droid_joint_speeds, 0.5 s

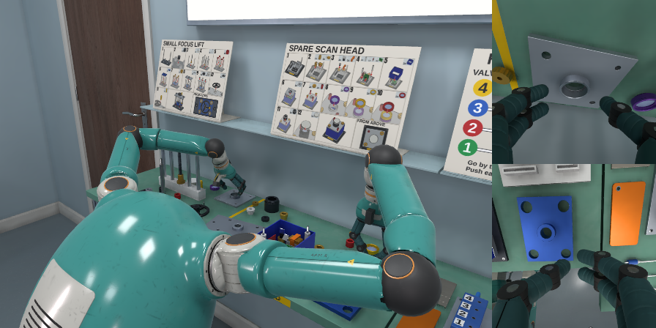R joints 121 119 -60 120 -62 106 -54, 367 -402 157, 1 0 -100, -1 -100 0, 7, tips 0 -13 146, 12 12 147, -12 12 147. L joints 132 82 -92 111 -105 71 163, 620 261 53, 50 9 -86, -18 98 0, 58, tips 0 38 145, 12 -36 146, -12 -37 146. Torso joints 277. Base. Camera -391 -651 651, 72 60 -34, 64 -77 0

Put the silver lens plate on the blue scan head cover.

[0.00, 0.00, 0.00, 0.00, 0.00, 0.00, 0.00, 0.94, 0.000, 0.000, 0.000, 0.000, 0.000, 0.000, 0.000, 0.000, 0.000, -0.08, -0.34, 0.05, -0.87, 0.77, 0.30, -0.72, 0.54, 0.000, 0.000, 0.000, 0.000, 0.000, 0.000, 0.000, 0.000, 0.000, 0.000, 0.000, 0.000, 0.000]
